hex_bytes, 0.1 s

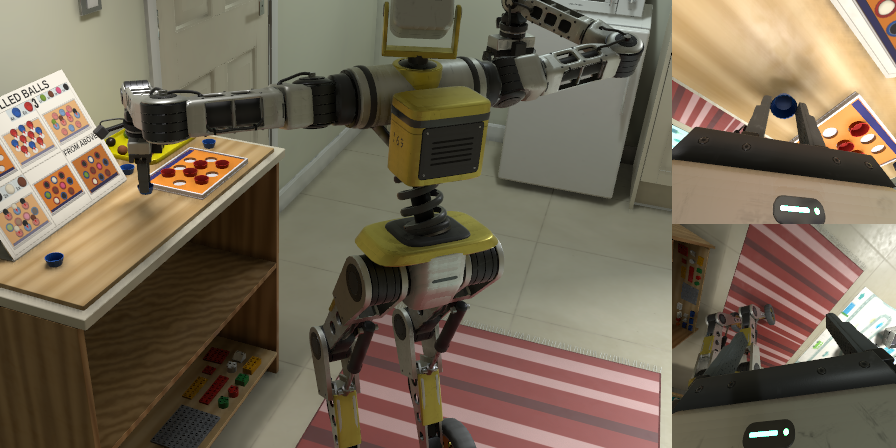R 456 607 1909, 0 100 0, 92 0 38, 110. L -407 770 1587, 0 100 0, -14 0 99, 35. Base. Camera 851, 2 48 88, 100 -4 0

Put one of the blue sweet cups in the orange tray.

8008008008008008000007798F08057E98067E3B56800800800
